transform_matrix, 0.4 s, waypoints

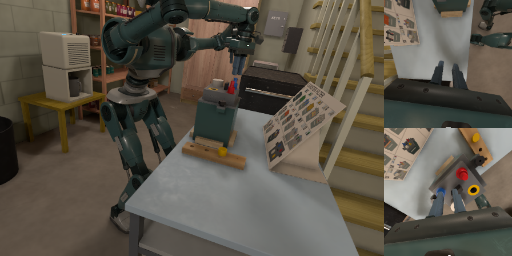R 485 12 305, 0 0 -100, -28 -96 0, 22. L 350 299 316, 15 -15 -98, -99 -3 -15, 22. Base. Camera 817 -897 433, -45 80 -39, 84 53 13
right matrix: 0.959 -0.282 0.002 0.485 -0.282 -0.959 0.000 0.012 0.002 -0.001 -1.000 0.305; gripper: 0.022
left matrix: 0.005 -0.989 0.147 0.350 -0.989 -0.027 -0.148 0.299 0.150 -0.145 -0.978 0.316; gripper: 0.022
base: 0.000 0.000 0.000

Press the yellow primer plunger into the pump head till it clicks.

right matrix: 0.918 -0.396 0.000 0.527 -0.396 -0.918 0.001 -0.096 -0.001 0.000 -1.000 0.276; gripper: 0.044
left matrix: 0.005 -0.989 0.147 0.350 -0.989 -0.027 -0.147 0.298 0.150 -0.145 -0.978 0.316
